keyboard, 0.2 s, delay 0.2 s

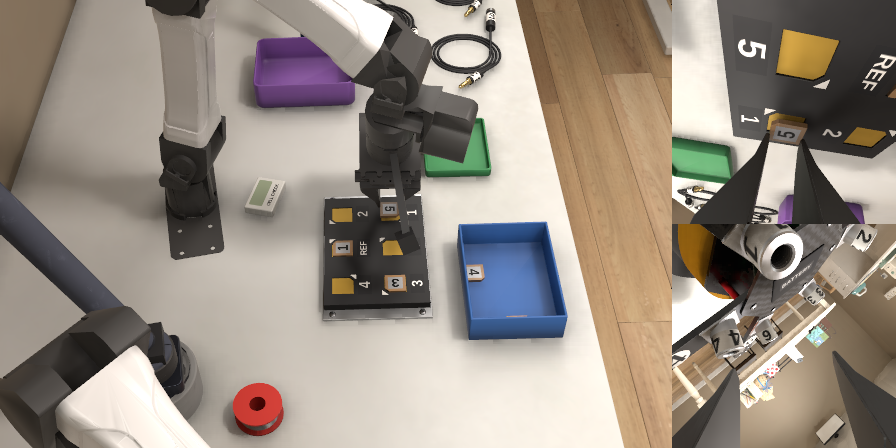R 96 755 276, 77 42 49, -24 -53 82, 75. L 34 844 838, 1 89 46, -100 0 2, 24. Camera 877, -3 73 69, 100 4 0

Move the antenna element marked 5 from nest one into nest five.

L> d2 r8 s7 k1 e15 l2 x5
